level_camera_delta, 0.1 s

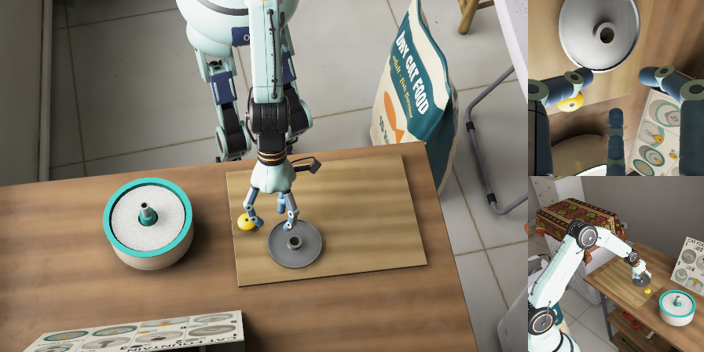R 5 1517 767, 4 89 -45, -32 -42 -85, 54, tips 0 -35 147, 31 17 147, -30 17 147. Base. Camera 1622, -1 87 50, 100 1 0

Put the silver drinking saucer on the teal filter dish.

R531519498499499496501t500500500i500500500m500500500
